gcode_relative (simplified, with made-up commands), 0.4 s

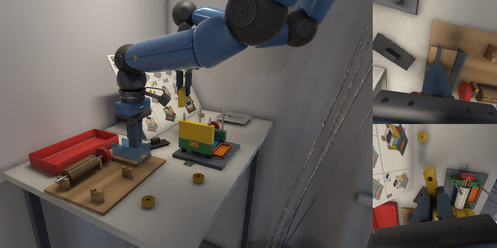R 492 -41 161, 0 0 -100, -95 -30 -1, 15. L 537 150 46, 0 0 -100, -5 100 0, 3. Base. Camera 129 626 326, 44 -83 -34, -88 -47 2

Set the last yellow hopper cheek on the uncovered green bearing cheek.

T1 G91 G1 X-28.8 Y2.0 Z12.5 A0.0 B-0.4 C-30.9 S7.0
T2 G91 G1 X0.0 Y0.0 Z0.0 A0.0 B0.0 C0.0 S0.0
